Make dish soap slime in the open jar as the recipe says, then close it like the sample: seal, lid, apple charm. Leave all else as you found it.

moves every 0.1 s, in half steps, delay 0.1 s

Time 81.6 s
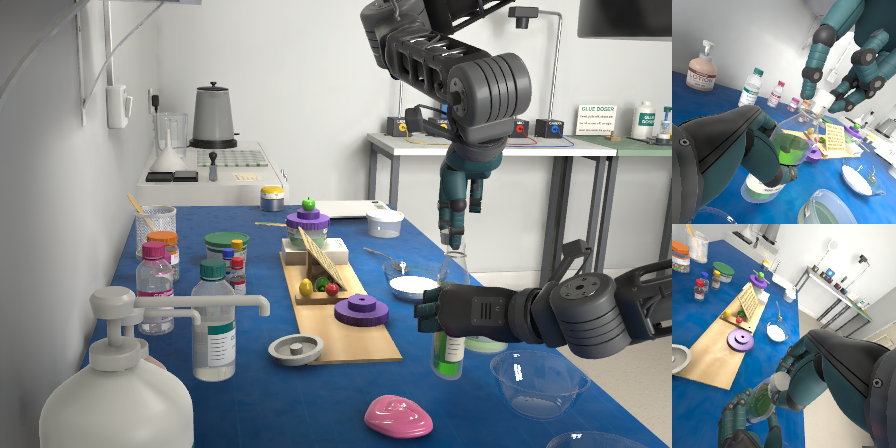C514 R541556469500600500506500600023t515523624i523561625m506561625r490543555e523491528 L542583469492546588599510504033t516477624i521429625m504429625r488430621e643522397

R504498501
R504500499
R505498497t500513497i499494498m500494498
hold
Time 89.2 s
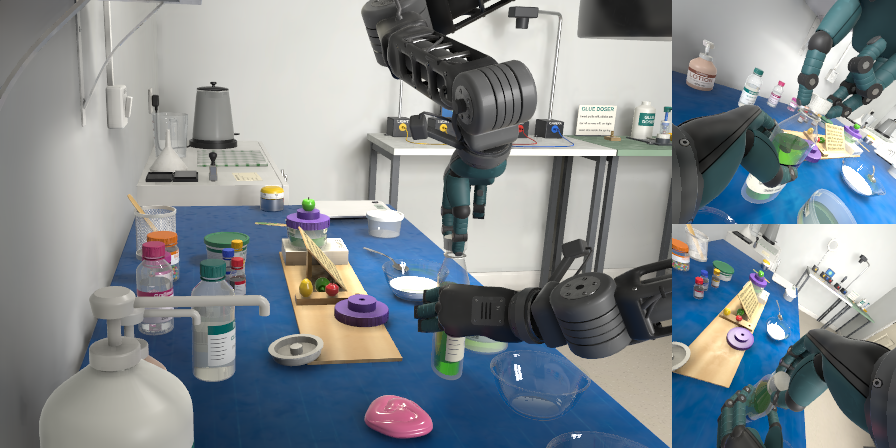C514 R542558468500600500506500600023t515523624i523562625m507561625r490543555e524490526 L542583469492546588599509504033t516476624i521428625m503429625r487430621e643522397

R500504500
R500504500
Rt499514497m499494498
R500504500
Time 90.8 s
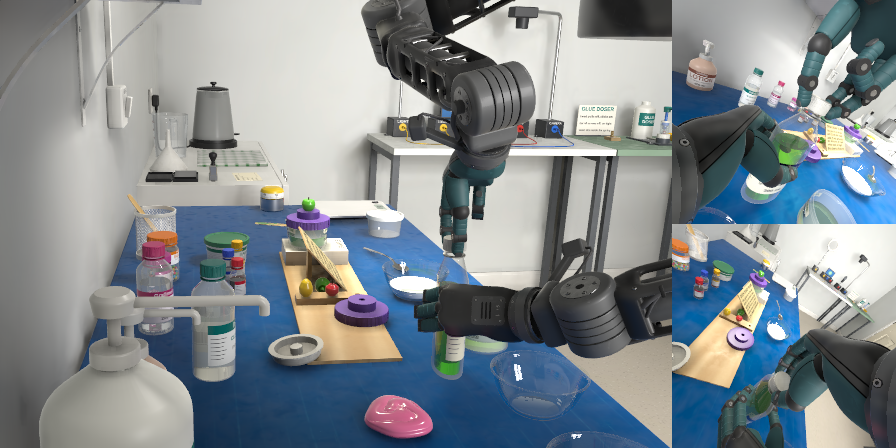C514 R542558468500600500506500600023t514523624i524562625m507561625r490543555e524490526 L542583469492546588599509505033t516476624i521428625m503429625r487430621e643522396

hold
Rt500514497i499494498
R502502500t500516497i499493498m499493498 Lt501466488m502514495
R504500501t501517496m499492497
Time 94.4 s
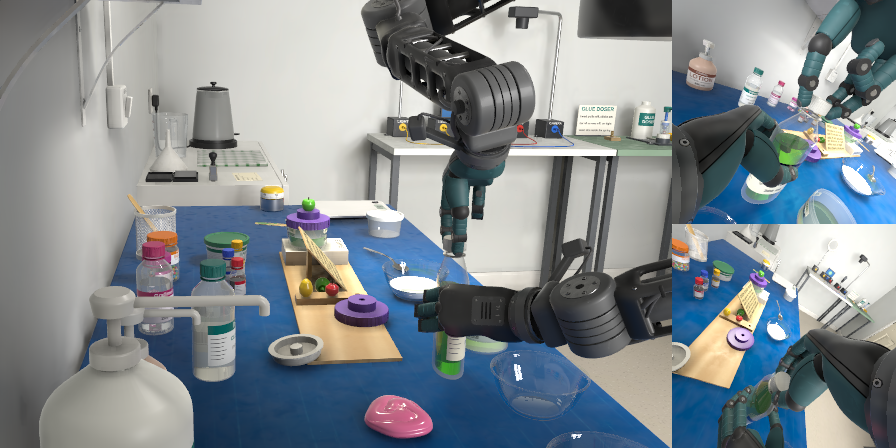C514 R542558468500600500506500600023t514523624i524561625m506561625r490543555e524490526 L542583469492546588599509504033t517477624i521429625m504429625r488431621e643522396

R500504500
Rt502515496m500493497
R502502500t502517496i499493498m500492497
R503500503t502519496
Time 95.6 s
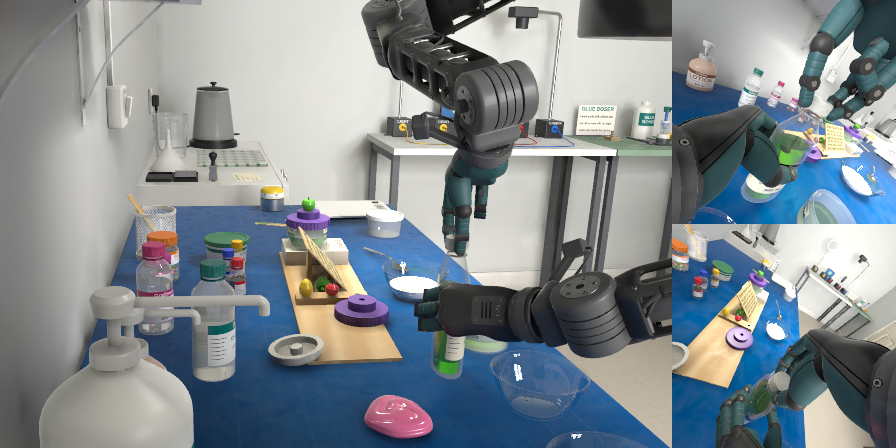C514 R543558468500600500506500600023t515523625i524562626m507561626r490543555e524490526 L542583469492546588599510504033t516477624i521429625m504429625r488430621e643522397

R500504500t501517495i498492497 Lt503465487
R500504500t501516496i498493498
R500504500t501513497i499494498m499493497
R500504500
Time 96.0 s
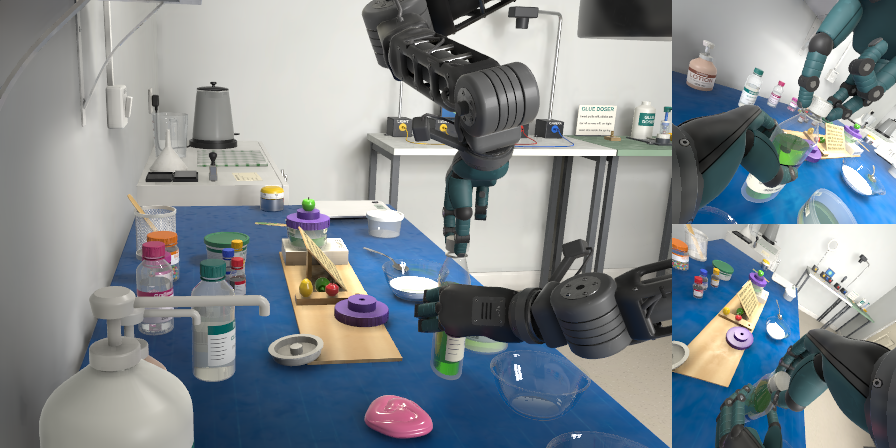C514 R543558468500600500506500600023t515523624i524562625m507561625r490543555e524490526 L542583469492546588599509504033t516477624i521429625m504429625r488430621e643522397

R500504502t501515497i499493498
Rt501517496m500492497
R502500500t501519496i499492498
R502500499
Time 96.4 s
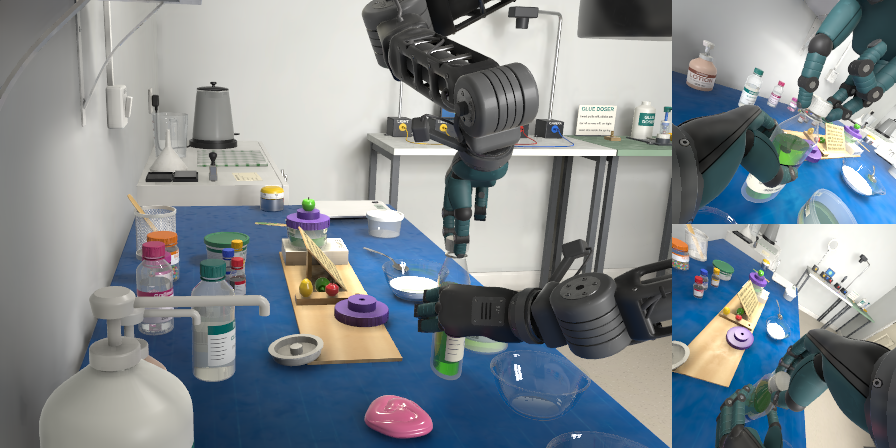C514 R542558468500600500506500600023t515523624i524561625m507561625r490543555e524490526 L542583469492546588599510504033t516477624i521429625m504429625r488430621e643522397

R500502498
Rt501513497i498494498m499494497
R500504500t501515497m499493497
Rt501517496i498493498m499492497
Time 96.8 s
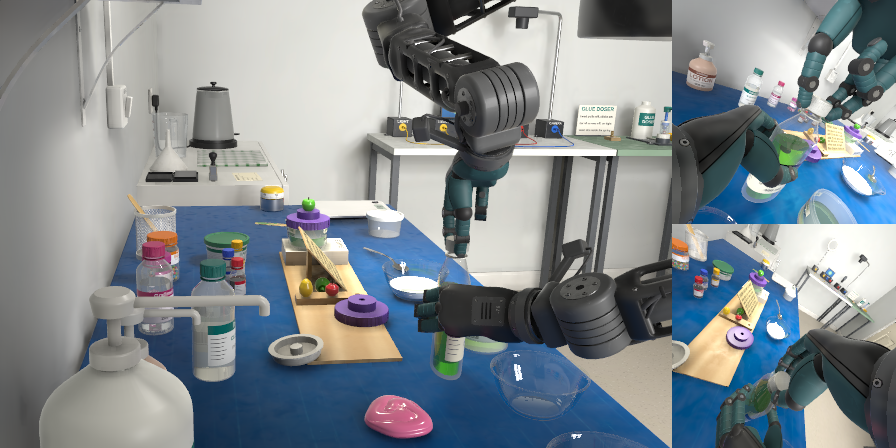C514 R543558468500600500506500600023t515523625i524561626m507561625r490543555e524490525 L542583469492546588599510504033t516477624i521429625m504429625r488430621e643522397

Rt501518495i499492497
R499500498
Rm500491496
hold
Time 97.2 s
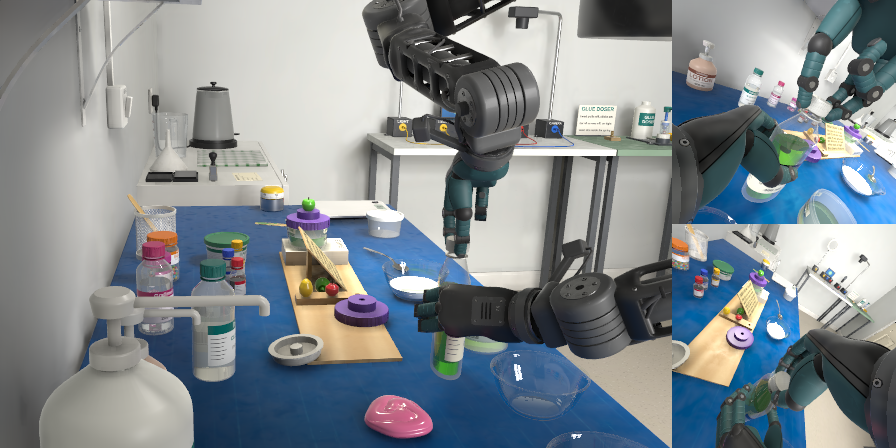C514 R543558468500600500506500600022t515524624i524561625m506561625r490543555e524490525 L542583469492546588599509504033t516477624i521429625m504429625r488430621e643522397

R499498498t501513497i498494498m500493497
R496498499i498495499m499494498
R496502499
hold
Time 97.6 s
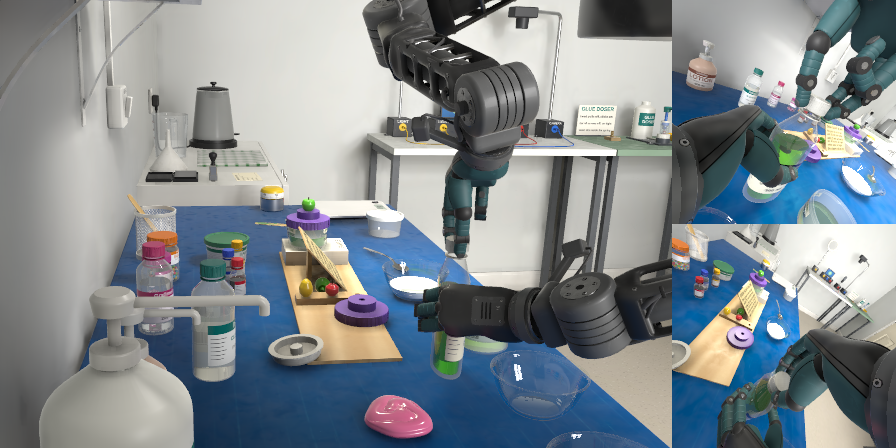C514 R542558467500600500506500600023t515523624i523562625m506561625r490543555e524490525 L542583469492546589599509504033t516477624i521429625m504429625r488430621e643522397

R500504500
Rt501515497i499493498m500493497
R502502499t501516496i499492498m500492497
R499500498t501518495m500491496
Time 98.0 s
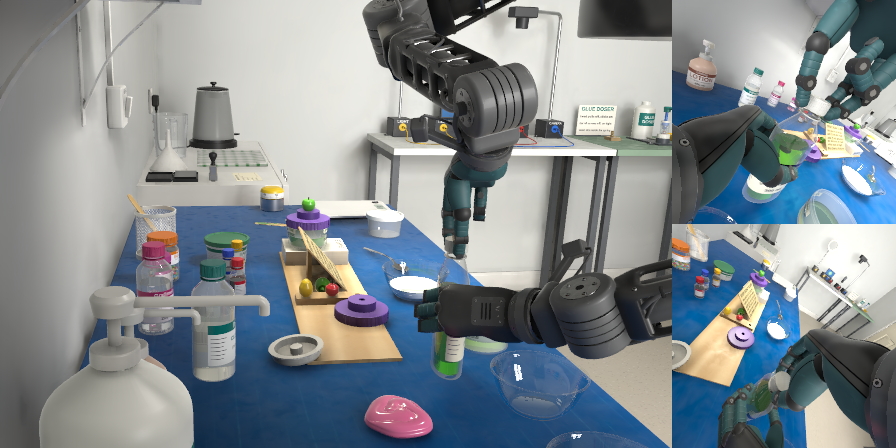C514 R542558467500600500506500600023t515523624i523562625m506561625r490543555e524490525 L542583469492546589599509504033t516477624i521429625m504429625r488430621e643522397

hold
R496498501i499492497
R496496501t501516497m500492497
Rt501515497i499494498m500493497
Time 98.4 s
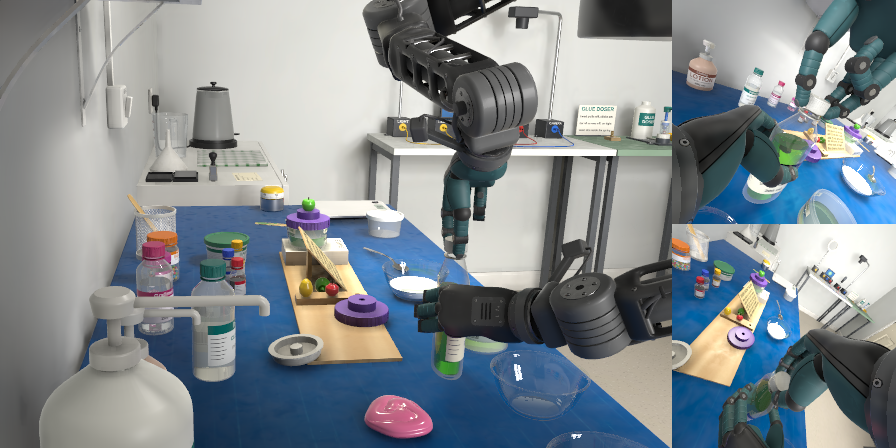C514 R542558467500600500506500600023t514523624i524561625m506561625r490543555e524490525 L542583469492546589599509504033t517477624i521429625m504429625r488431621e643522396

R498502500t501513497
R500504500i499495499m499494498
R500504500
R500504500
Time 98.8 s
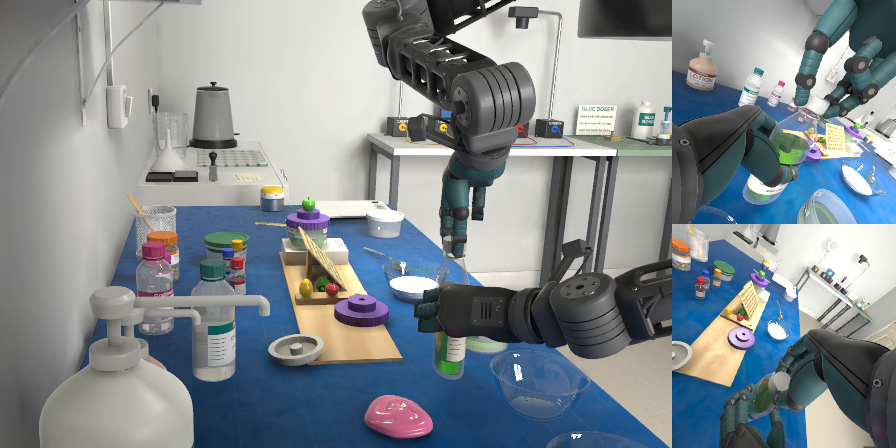C514 R542558467500600500506500600023t514523624i524561625m507561625r490543555e524490525 L542583469492546588599509504033t517477624i521429625m504429625r488431621e643522396

Rt502515497i499493498m500493497
R500502500t502517496m500492496
R498500500t502518495i498492497m500491496
R498498501
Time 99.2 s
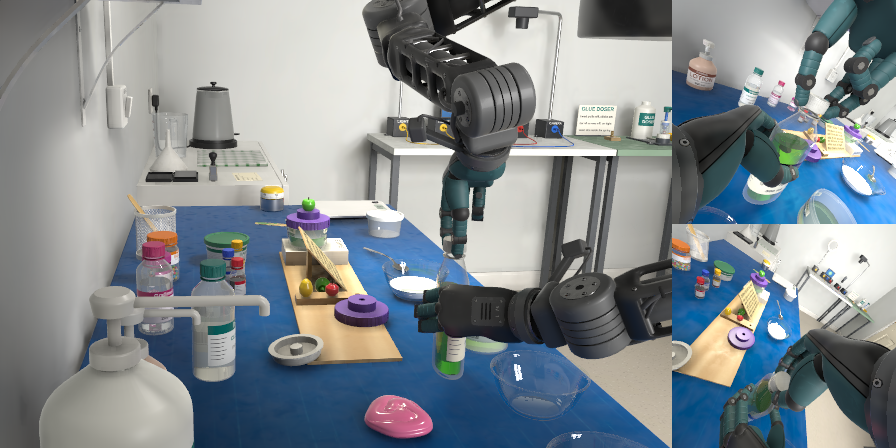C514 R542558467500600500506500600023t514523624i524561626m506561625r490543555e524490525 L542583469492546589599509504033t517477624i521429625m504429625r488431621e643522396

hold
R499498504t501513497i499495498m500494498
R499498504
hold
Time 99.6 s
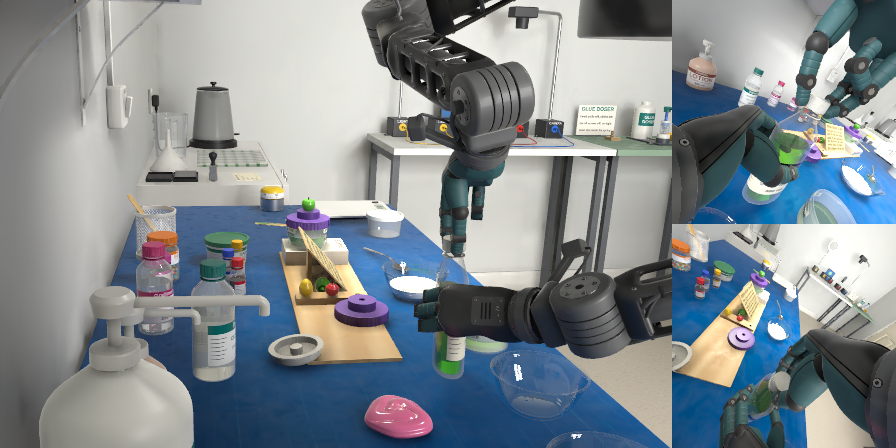C514 R541558468500600500506500600023t514523624i523562625m507561625r490543555e524490526 L542583469492546589599509504033t517477624i521428625m504429625r488431621e643522396

R498500500
R498502500
R500504500
R500504500
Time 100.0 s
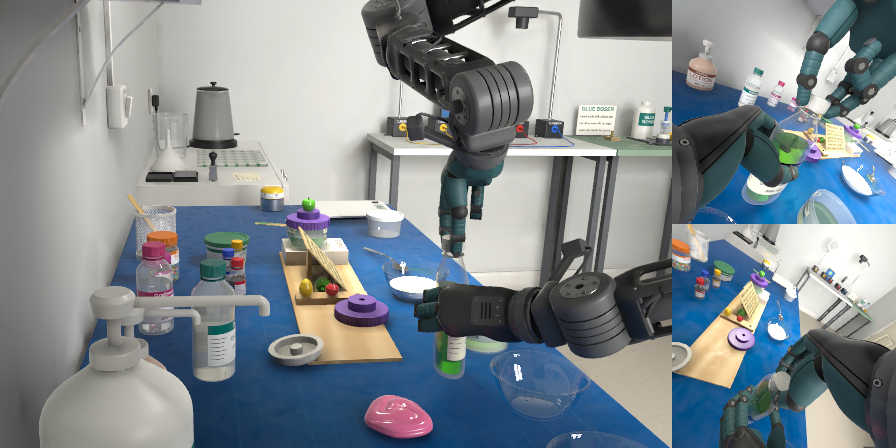C514 R541558468500600500506500600023t514523624i523562625m507561625r490543555e524490526 L542583469492546588599509504033t518477624i521428625m504429625r488431621e643522396

R500504500
Rt502515497i499493499m499492497
R500502500t502517496i499493498
R500500502t502518496i499492498m499491497
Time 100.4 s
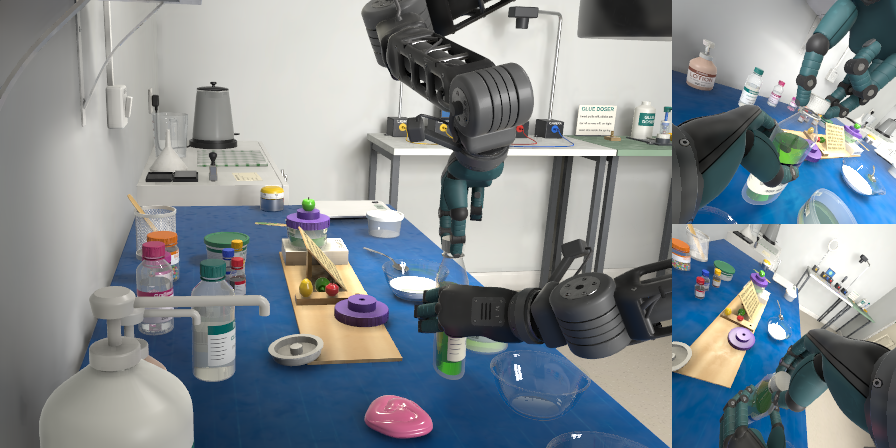C514 R541558468500600500506500600023t514523624i523562625m506561625r490543555e524490526 L542583469492546588599509504033t518477624i521428625m504429625r488431621e643522396

R501500502
hold
R500502500t502516497i499493498m500492497
R500504500t502513497i499495498m500494497
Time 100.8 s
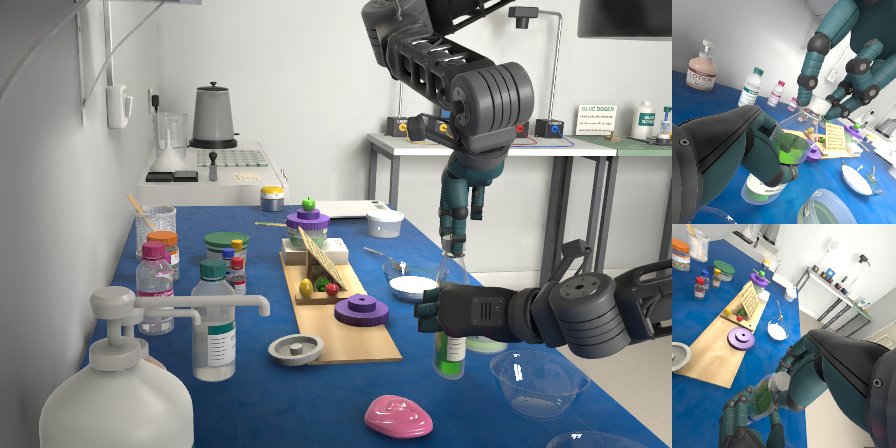C514 R541558468500600500506500600022t514523624i524561625m506561625r490543555e524490526 L542583469492546588599509504033t517477624i521428625m504429625r488431621e643522396

Rt502514497i499494498m500493497
Rt502516496 Lt501465488m499513496
R500500502t502518496i499493498m500492497
R501500502t502519496
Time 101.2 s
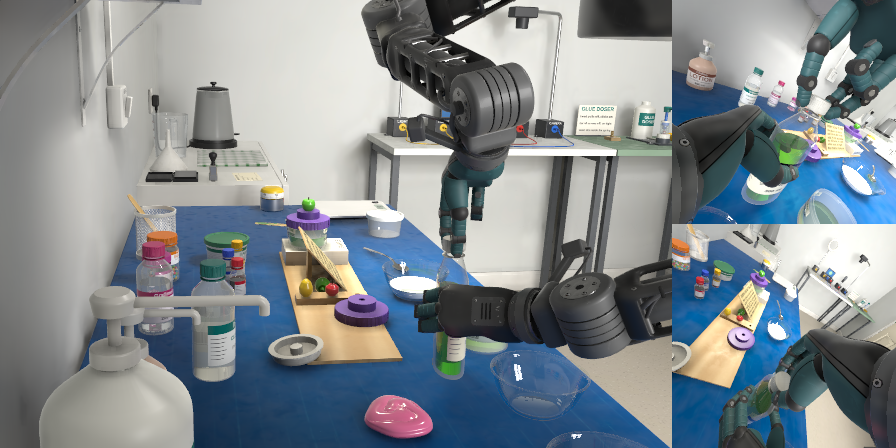C514 R541558468500600500506500600023t514523624i524561625m506561625r490543555e524490526 L542583469492546588599509504033t517477624i521428625m503429625r488431621e643522396

hold
R502502500t502513497i499495498m500494497
R500504500t502515496i499494498m500493497
Rt502517496i499493498m500492497
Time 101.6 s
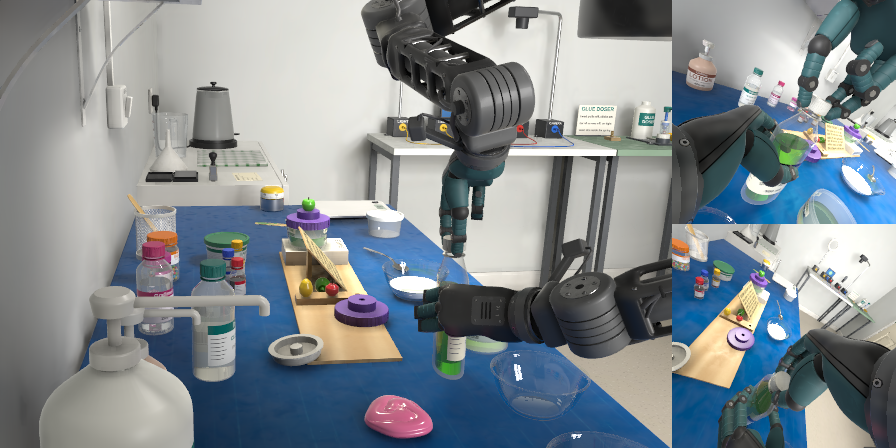C514 R542558468500600500506500600023t514523624i524561625m506561625r490543555e524490526 L542583469492546588599509504033t517477625i521428625m502429625r488431621e643522396

Rt502519496i498492498
R503500503
hold
Rm500491496 Lt500465487
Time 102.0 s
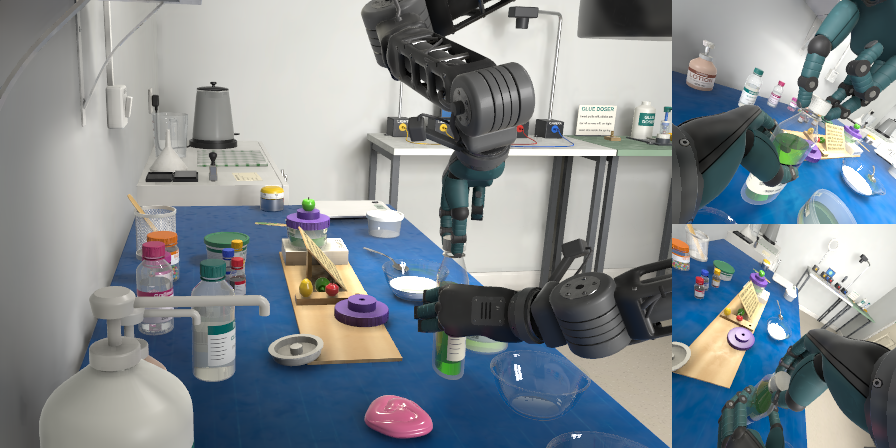C514 R542558469500600500506500600023t514523624i523562626m506561625r490543555e524490526 L542583469492546588599509504033t517477625i521429625m502429625r488431621e643522397

R500504500
hold
R500504500
R501502502
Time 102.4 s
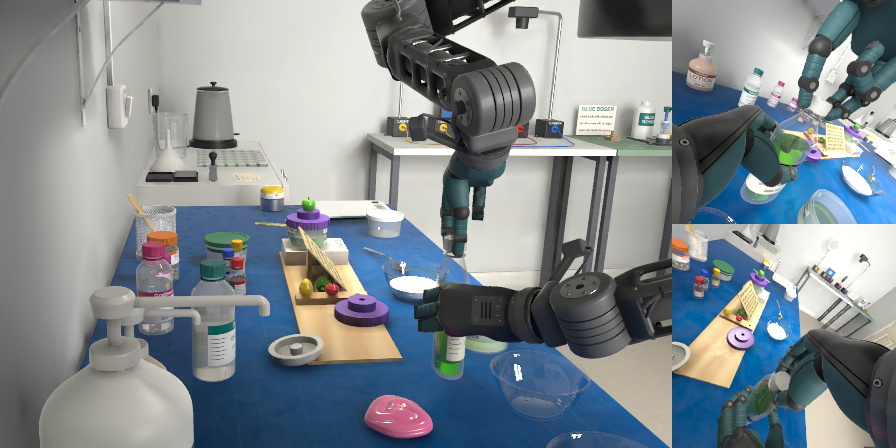C514 R542558468500600500506500600023t514523625i523561625m507561625r490543555e524490526 L542583469492546588599509504033t516477625i521429625m502429625r488431621e643522397

R505500503
hold
R502500500
R502498500
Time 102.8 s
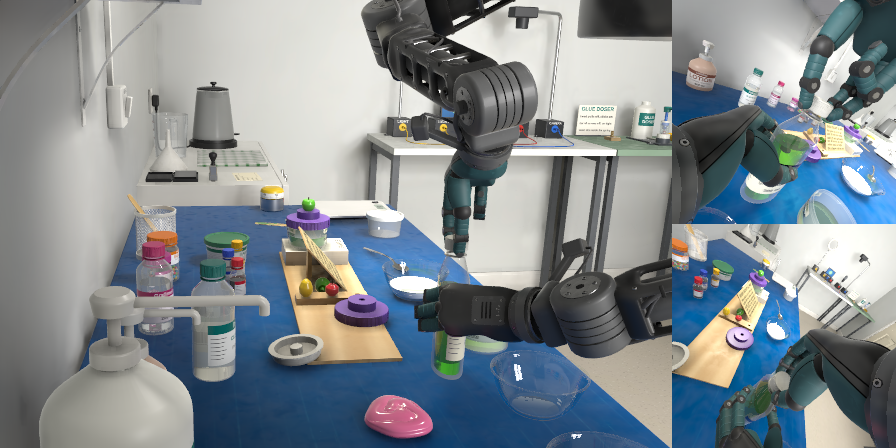C514 R542558469500600500506500600023t514523625i523561626m507561625r490543555e524490527 L542583469492546588599510504033t516477625i521429625m502429625r488431621e643522397

R502500500
R500502500t502517496i499493498m499492497
Rt502518495i499492497
R500504500
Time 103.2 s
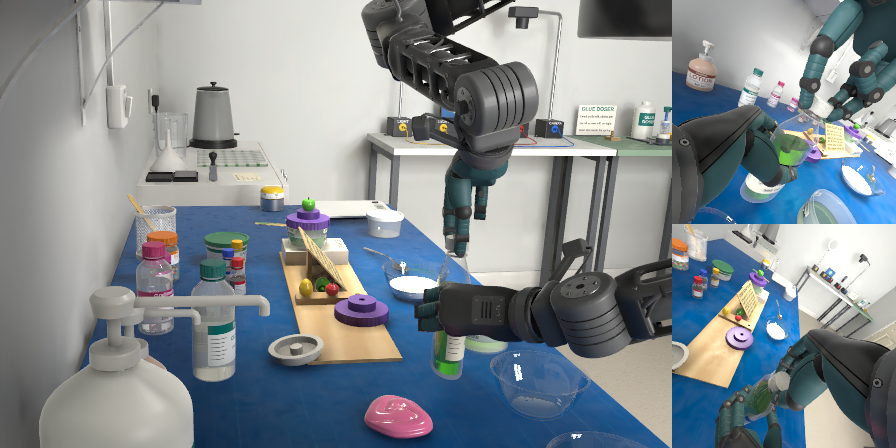C514 R542558469500600500506500600023t515523625i523561626m507561625r490543555e524490526 L542583469492546588599510504033t515477625i521429625m502429625r488430621e643522397

hold
R502502500
R504500499
hold
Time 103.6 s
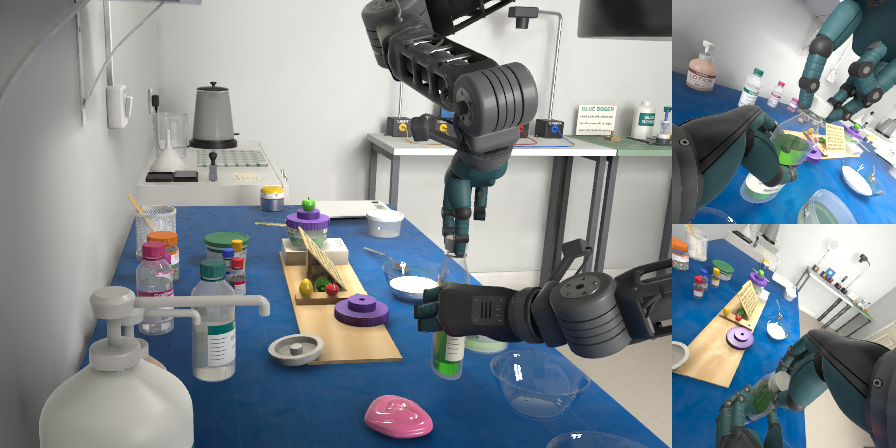C514 R542558468500600500506500600023t515523624i524561625m506561625r490543555e524490526 L542583469492546588599510504033t515477625i521429625m502429625r488430621e643522397

R502498499
R501496496t502517496i499493498
R499498496t502515497i499494498m500493497
R500502498t502516496i499493498m500492497 Lt503465487m502513495r500503500
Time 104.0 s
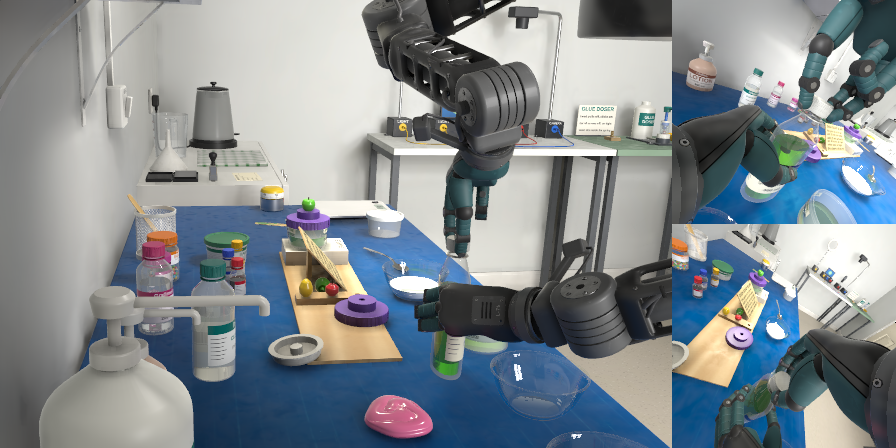C514 R543558468500600500506500600023t515523624i524562625m506561625r490543555e524490525 L542583469492546588599510504033t515477625i521429625m502429625r487430621e643522397

R500502500t502518495i498492497m499491496
R500504502t501516496i498493498m499492497
R500506502t501513497i499494498m499494497
R500504500t501514497m500493497
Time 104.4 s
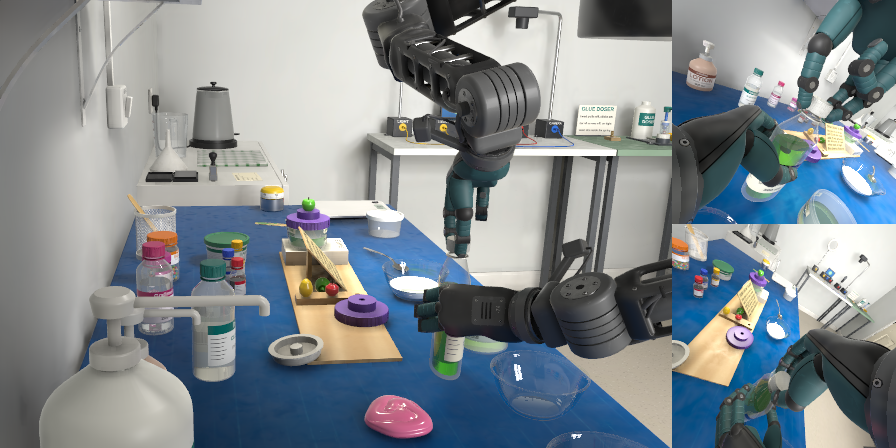C514 R543558468500600500506500600023t515523624i523562625m506561625r490543555e524490526 L542583469492546588599510504033t515477625i521429625m504429625r487430621e643522397

Rt501516496i499493498
Rt501518496i498493498m500492497
Ri498492498
hold
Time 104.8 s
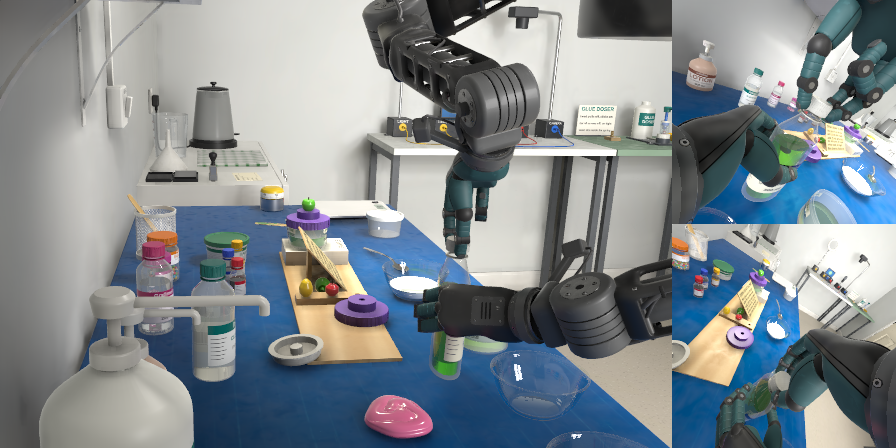C514 R543558468500600500506500600023t515523624i524562625m506561625r490543555e524490525 L542583469492546588599509504033t515477625i521429625m504429625r487430621e643522397

hold
hold
hold
Lt504465487r501505499
